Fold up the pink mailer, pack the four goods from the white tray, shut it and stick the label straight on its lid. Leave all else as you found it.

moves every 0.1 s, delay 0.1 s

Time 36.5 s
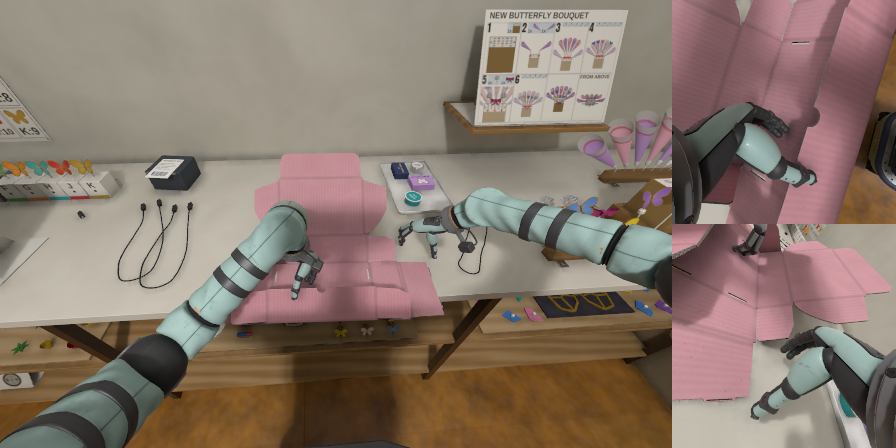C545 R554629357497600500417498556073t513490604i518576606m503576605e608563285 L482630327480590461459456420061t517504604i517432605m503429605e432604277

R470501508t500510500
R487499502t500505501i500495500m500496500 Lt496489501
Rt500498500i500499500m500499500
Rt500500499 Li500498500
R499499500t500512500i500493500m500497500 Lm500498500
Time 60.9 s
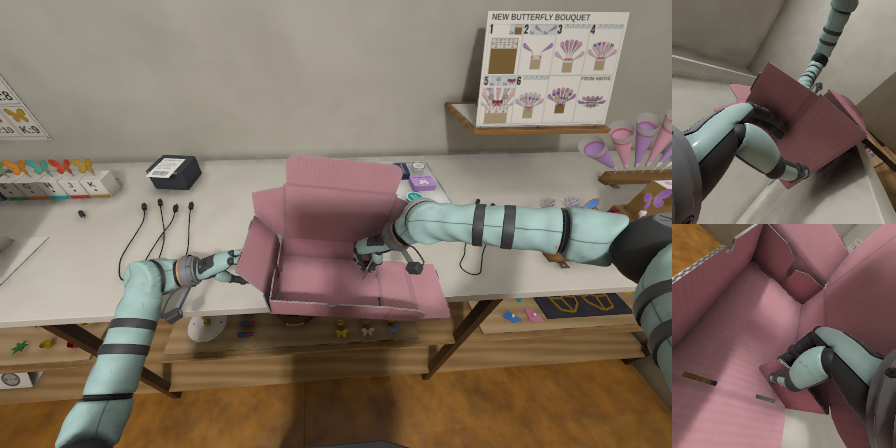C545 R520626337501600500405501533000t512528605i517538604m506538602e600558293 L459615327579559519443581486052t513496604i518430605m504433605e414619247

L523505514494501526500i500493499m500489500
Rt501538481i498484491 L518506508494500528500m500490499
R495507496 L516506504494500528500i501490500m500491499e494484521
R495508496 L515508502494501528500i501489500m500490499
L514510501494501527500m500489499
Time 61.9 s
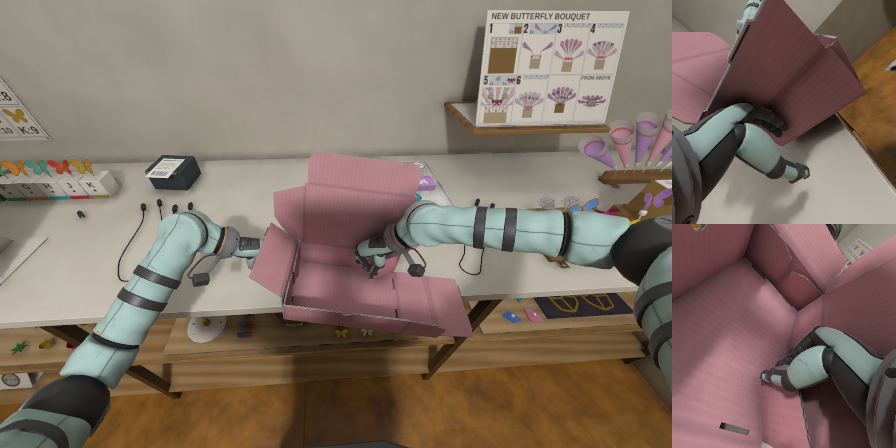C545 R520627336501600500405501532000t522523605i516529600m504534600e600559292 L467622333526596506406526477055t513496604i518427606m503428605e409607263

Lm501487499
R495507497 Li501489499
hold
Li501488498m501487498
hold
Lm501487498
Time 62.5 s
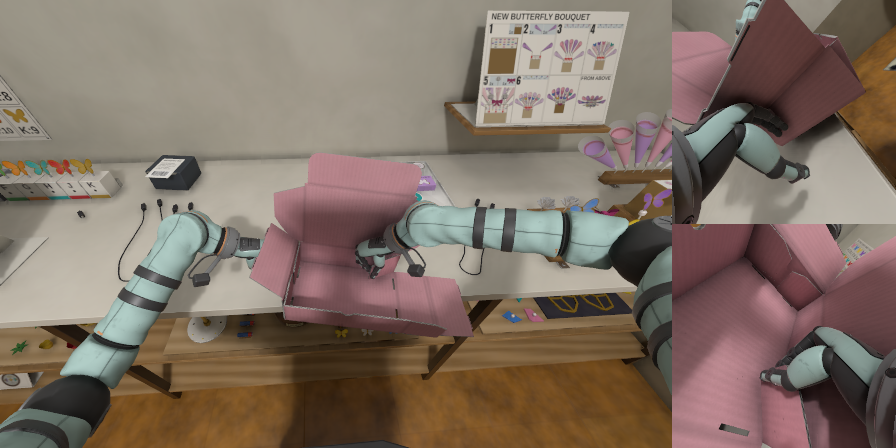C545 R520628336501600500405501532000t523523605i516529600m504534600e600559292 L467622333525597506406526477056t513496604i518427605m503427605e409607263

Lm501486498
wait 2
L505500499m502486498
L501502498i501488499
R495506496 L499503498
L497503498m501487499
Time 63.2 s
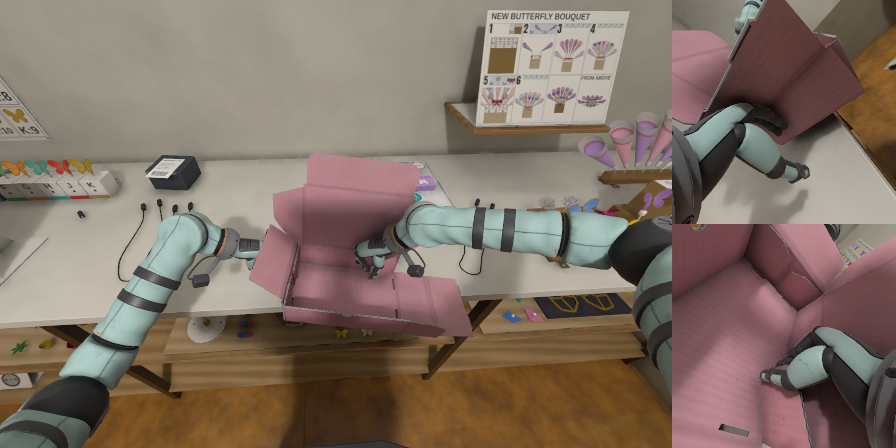C545 R520628336501600500405501532000t523523605i516529600m504534600e600559292 L466623333525597506406525477058t513496604i518425605m504425605e408607263

R496505497 L496503497
R496506497 L495503498i499493498m501490499
L494504498i499495499m501492499
R498505498 L494505498500501500500i499497499m500494499
R498506499 L494505498i500500499m500496499
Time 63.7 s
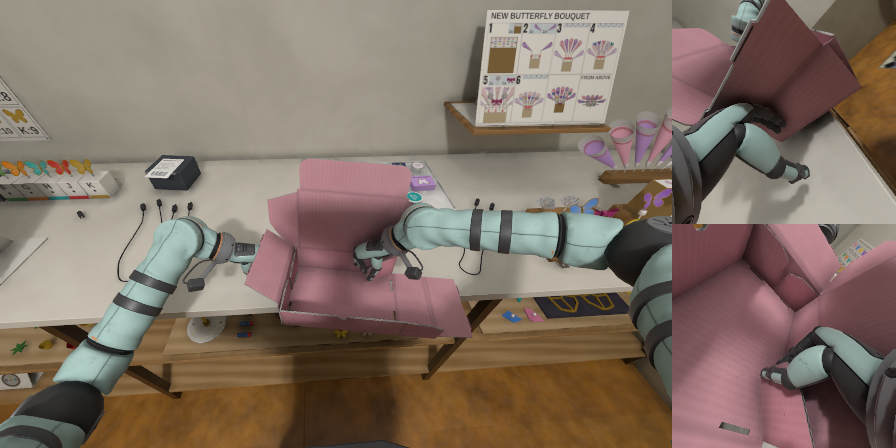C545 R519629335501600500405501532000t524526605i516531601m504534600e599560293 L463626332524597506406524477064t513496604i518419605m504420605e407607261

R499506499 L493505499i500503500m500499500
R499506499t493534482m500501500 L495504499i500506501m500502500
R499507499 Li500506501m500504500
Rt494535482 L499500500i500505501m500505500
R499507499 Lm500505500
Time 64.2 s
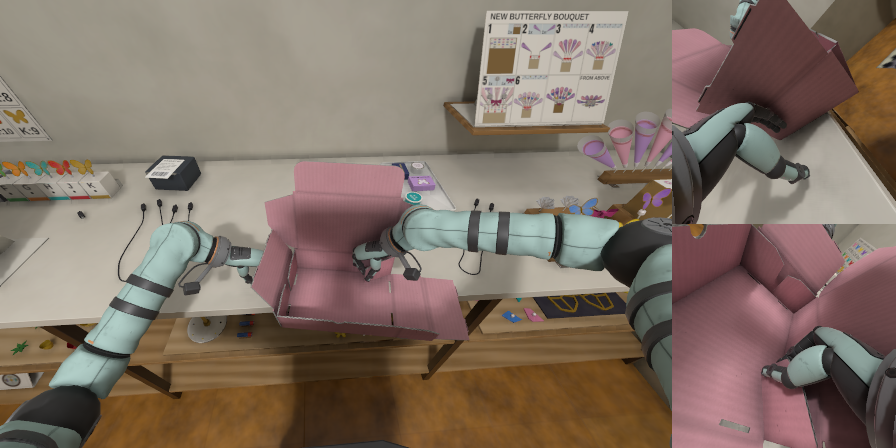C545 R519630336501600500405501532000t525529604i517532602m504534600e598560293 L460628332524597506406525478062t513496604i518423605m504419605e406608260

R499507499 Lm500504501
Lm500504501
hold
hold
hold
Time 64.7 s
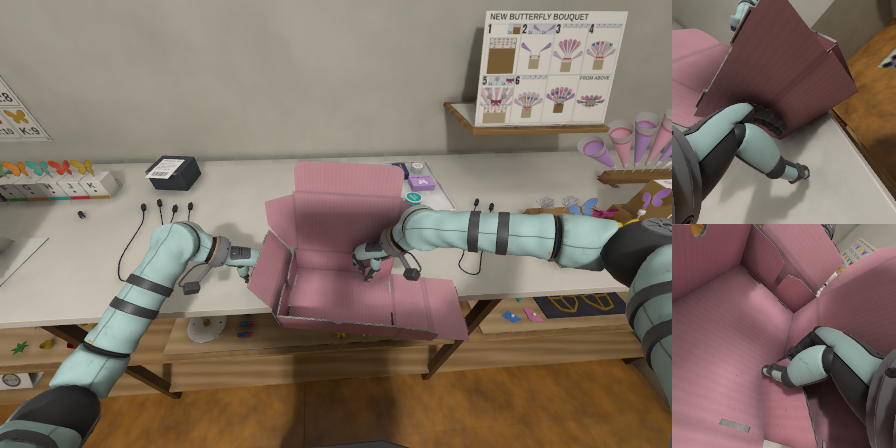C545 R519630336501600501405501532000t525529604i517533602m504535600e598560293 L460628332524597506406524478057t513496604i518426605m504426606e406608261

L499499499m499500500
hold
hold
hold
L497496500501504493500m500499499
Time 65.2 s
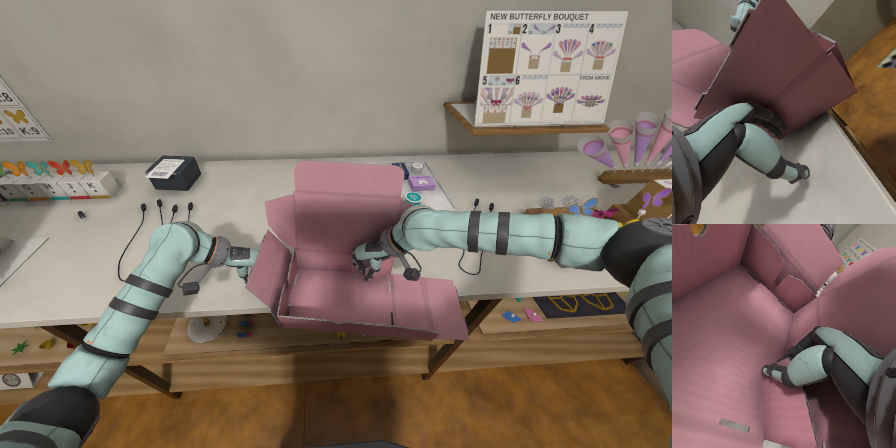C545 R519630336501600501405501532000t525529604i517533602m504535600e598560293 L460628332524597506406524478057t513496604i518426605m503427606e406608260

L494493499502507487500
L493492499503508485500m501498499
L494492499503508484500
L496490499502506483500
L498488499502503483500m500499500
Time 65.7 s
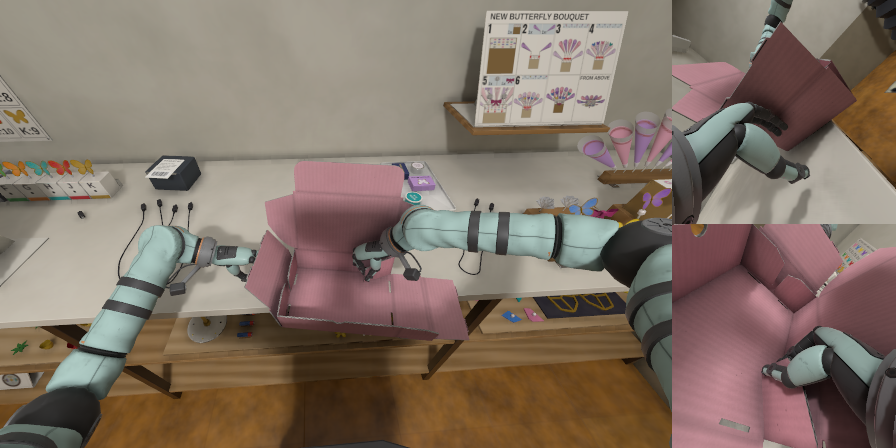C545 R519630336501600501405501532000t525530604i517533602m504535600e598560293 L458624332548588505413548491057t513496604i518426605m504426605e406608260

L500487498502501483500
L501486497502501483500m500499501
L504487497501500484500
L508489497501500486500
L514492498501500489500e516509498
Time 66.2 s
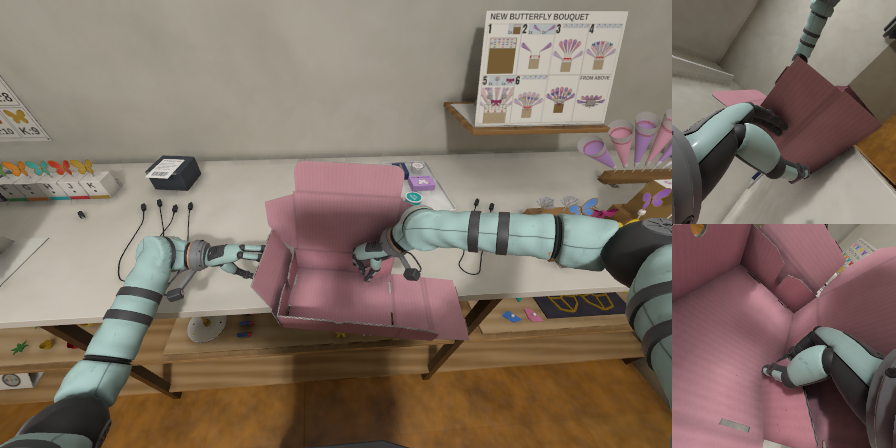C545 R519630336501600501405501532000t525530604i517533602m504535600e598560293 L460617330572569506432573494057t513496604i518426605m504426605e409611258

L519495498500500492500
L521496498500500494500
L521496499501500496500m500501500
L521499501500500502500i500496500
L520501503499500507500
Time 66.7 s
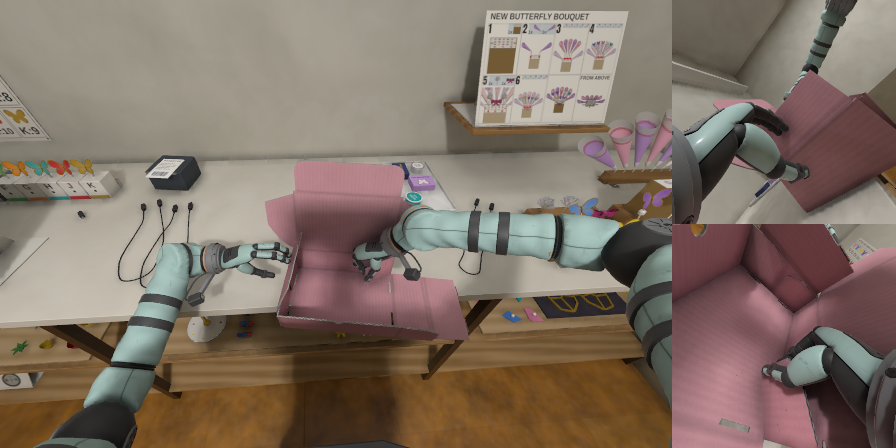C545 R519630336501600501405501532000t525530604i517533602m504535600e598560293 L471614330580560507441580495056t513496604i517429606m504425606e417615257

R499507499499500501500 L513501503499500506500
L505501501500500503500i501497499
L501501500
hold
Li500501500
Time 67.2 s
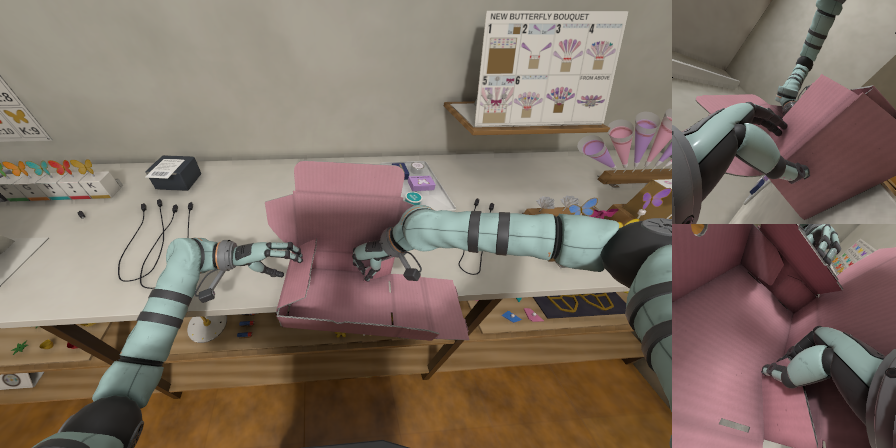C545 R519630336501600501405501532000t525530604i517533602m504535600e598561293 L475615330576565507435576495058t513496604i518424605m504426605e418615259

hold
L501500501500500502500
L507502502499500509500
L512503504498500516500i500501501m500501500
L511504504498500520500
L508504503498500521500i500501500
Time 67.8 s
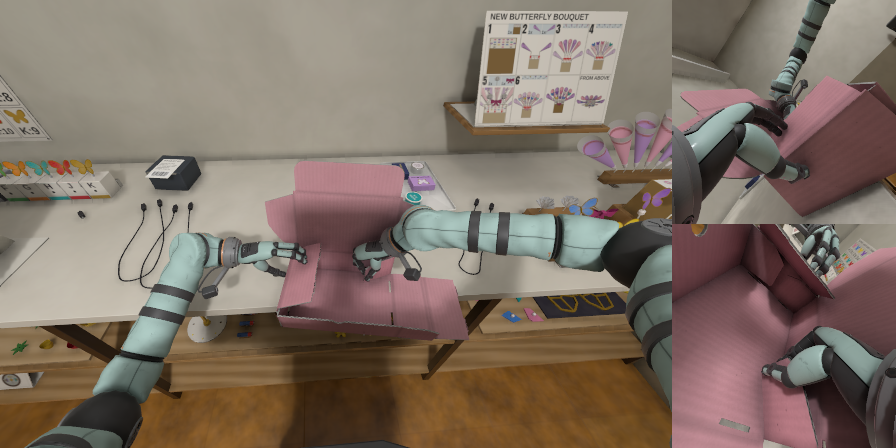C545 R519630336501600501405501532000t525530604i517533602m504535600e598561294 L477616331570571506429570494058t513496604i518425605m504426605e418613261

L506504502498500520500m499500500
L505505501498500520500
L505507500498500519500
L504507500499500518500e502490512
L502505501499500512500
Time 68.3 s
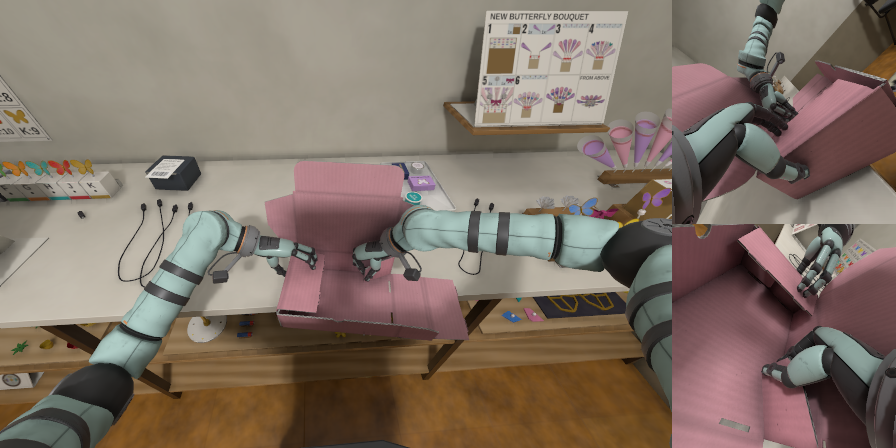C545 R519630336501600501405501532000t525530604i517533602m504535600e598561293 L480620332535594503407535492057t513496604i518426605m503426605e414606268

L501502500
L500500500500500501500
Lm501501500
hold
hold
L500506500501501507500t500494500i500506500
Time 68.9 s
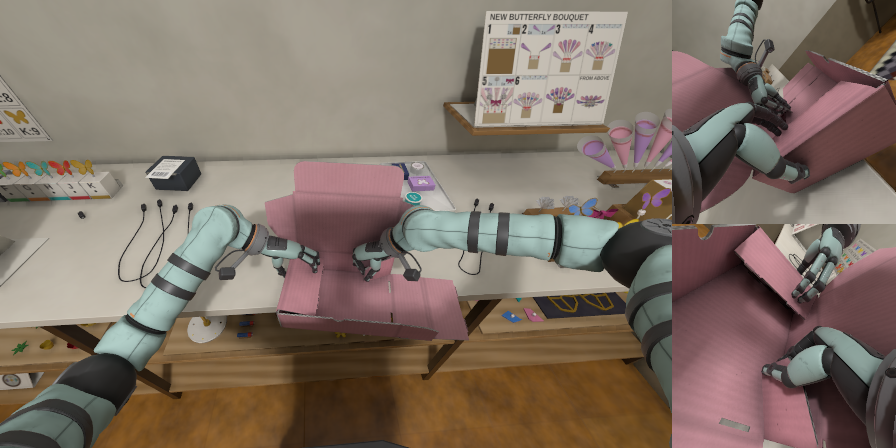C545 R519630336501600501405501532000t525530604i517533602m504535600e598561293 L480622332524597503403525492057t513496604i518426605m503426605e415605270

L501512501503502513500t500489500i500512500m500500501
L501512500506502510500t500492500i500508500
L500509499510502506500i500502500m500503500
L499508498512503503500t501494500
L498507498513504501500t501491499i500502500m500505499
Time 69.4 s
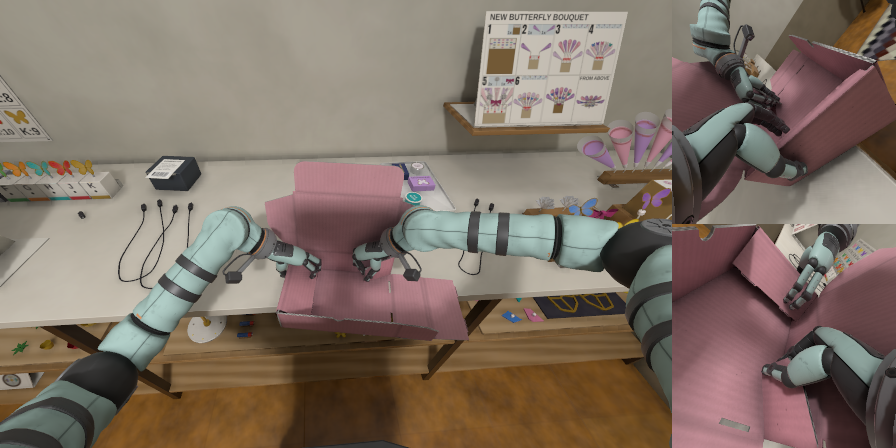C545 R519630336501600501405501532000t525530604i517533602m504535600e598561293 L480626332510599512401511496049t512491605i518434605m504426606e416605270

L497506499514505498500i500505500m500504500
L496505499514506496500t501491500i500507500m500504500
L496504499514506495500t501491499i500507499m500504499
L497503499513506495500t500490499i500508499m500505499
L497503499510505495500t500489499i500509499m500505500
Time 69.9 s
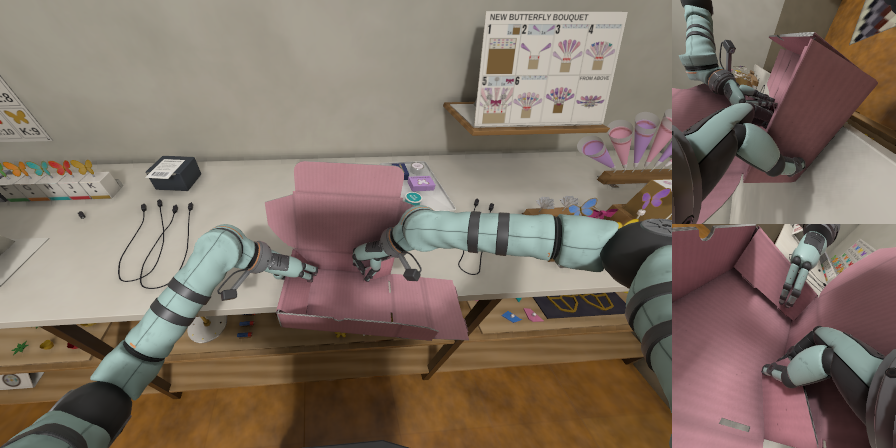C545 R519630336501600501405501532000t525530604i517533602m504535600e598561294 L479629332516592535401514509039t513486604i518435605m504433605e414611262

L498503499508503495500t500489498i500509499m500504500
L499504500505502496500t501487498i500509499m500504500
L500506500501501497500t501486497i500509498m500504499
L501508500t502485497i500509498m500504499
L501508500t503484496i500508498m500504499e506505497
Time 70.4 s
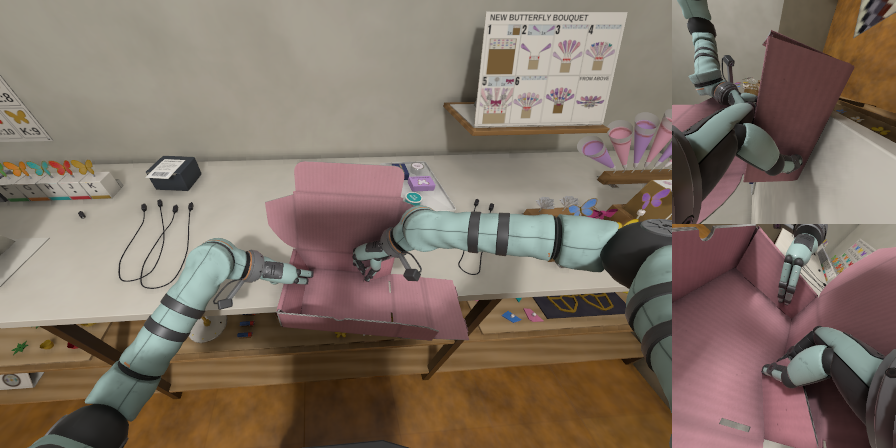C545 R519630336501600501405501532000t525530604i517533602m504535600e598561294 L478631332525586545403519516027t512481604i518443604m504439604e415615256

L501507501t503489498i500504499m500501500
Lt504493499i500502500m500499501
L502506501t503496500i500501500m500498501
Lt503497500i500501500m500497501
Lt502498500i500500501
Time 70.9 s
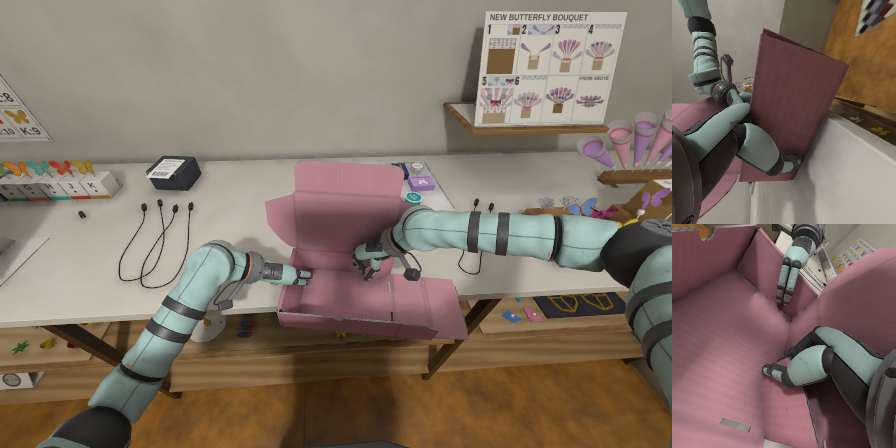C545 R519630337501600501405501532000t525530604i517533602m504535600e598561294 L478632333525586545403520516026t511481604i518442605m504441604e416616256

L501504501t502495499i500501500m500499500
L500501501501499503500t503484497i500508498m500503499
L500499501501497506500t504474492i499516495m500507498
L500496501501496506500t504474492m500507498
L499495500501496505500t503473491i499518494m500507499
